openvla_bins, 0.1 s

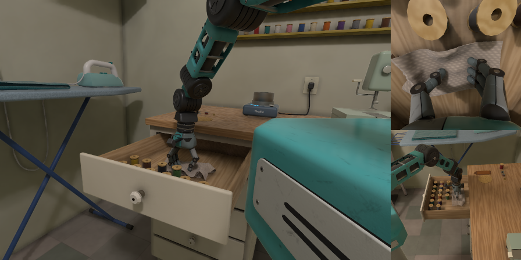R -42 124 687, -7 97 25, -91 -17 39, 37, tips 0 -26 121, 19 27 123, 0 27 123, -19 27 123. Camera 936, 4 -97 -24

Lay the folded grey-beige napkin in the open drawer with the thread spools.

128 125 127 128 128 128 103 128 128 128 128 128 128 128 128 128 128 128 128
